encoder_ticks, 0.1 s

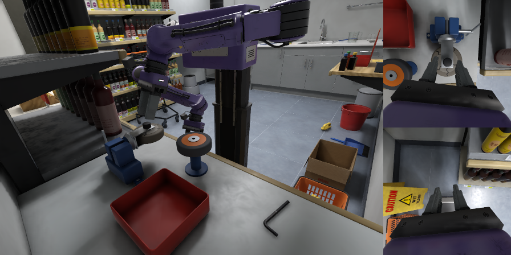R joints 50 20 66 108 -19 96 75, 319 -10 756, 50 2 -87, 13 -99 5, 30. L joints 91 31 85 96 47 84 29, 581 56 1041, 39 -11 -91, -27 -96 0, 43. Torso joints 837. Base. Camera 912 505 1252, -69 -57 -45, -60 79 -8
2616,2278,2794,3276,1827,3145,2898,30,3088,2399,3016,3145,2587,3003,2383,43,837,0,0,2048

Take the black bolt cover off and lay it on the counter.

2615,2278,2794,3276,1827,3144,2898,30,3058,2381,3006,3119,2571,2972,2396,43,837,0,0,2048
